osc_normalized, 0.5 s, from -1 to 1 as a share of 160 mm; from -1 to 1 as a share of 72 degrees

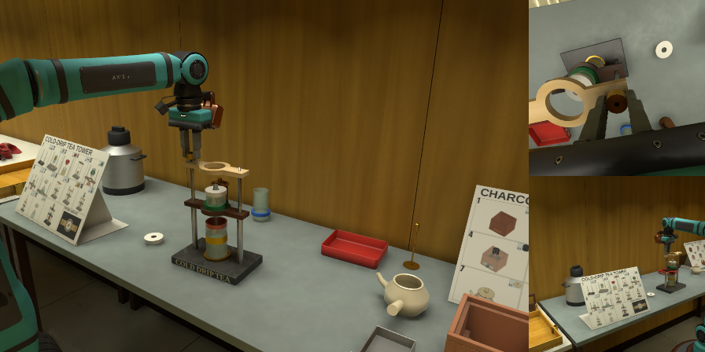R 483 -183 314, 0 0 -100, 15 99 0, 26. Base. Camera -437 -763 610, 88 35 -32, 37 -93 1

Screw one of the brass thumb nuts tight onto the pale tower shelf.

[-0.001, -0.003, -0.028, 0.000, 0.000, 0.000, 0.70, 0.000, 0.000, 0.000]
